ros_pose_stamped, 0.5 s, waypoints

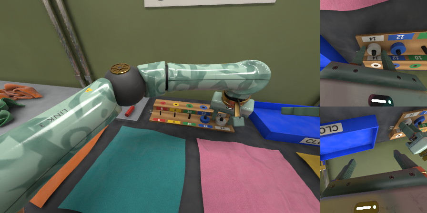R 645 -274 130, 74 34 -58, -37 93 8, 110. L 669 -92 26, 34 -6 -94, 18 98 0, 46. Base. Head 20 36. Camera 287 30 315, 76 28 -58, 34 -94 0
right_pose: {position: {x: 0.6453, y: -0.2745, z: 0.1303}, orientation: {x: -0.148, y: 0.876, z: 0.121, w: 0.443}}
right_gripper: {position: 0.1100}
left_pose: {position: {x: 0.6691, y: -0.0924, z: 0.0255}, orientation: {x: 0.091, y: 0.981, z: -0.017, w: 0.173}}
left_gripper: {position: 0.0458}
base: {forward: 0.0000, left: 0.0000, turn_left: 0.000}
head: {pan: 0.351, tilt: 0.622}

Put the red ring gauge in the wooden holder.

right_pose: {position: {x: 0.6451, y: -0.2742, z: 0.1305}, orientation: {x: -0.148, y: 0.876, z: 0.121, w: 0.443}}
left_pose: {position: {x: 0.6689, y: -0.0877, z: 0.0604}, orientation: {x: 0.091, y: 0.981, z: -0.017, w: 0.173}}
base: {forward: 0.0001, left: -0.0001, turn_left: 0.000}
